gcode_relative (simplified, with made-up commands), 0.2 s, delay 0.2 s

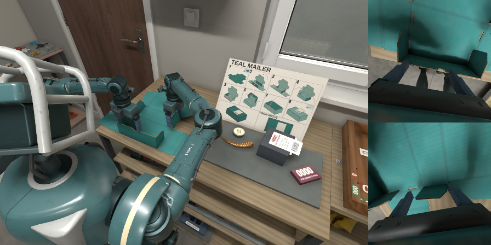R 549 -39 50, -5 0 -100, 99 -9 -5, 87. L 399 113 88, -1 0 -100, -9 -100 0, 100. Base. Camera -87 -375 701, 66 30 -69, 39 -92 -2

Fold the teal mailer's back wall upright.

T1 G91 G1 X-23.0 Y2.7 Z15.1 A0.0 B0.0 C0.0 S86.0
T2 G91 G1 X0.0 Y0.0 Z0.0 A0.0 B0.0 C0.0 S100.4
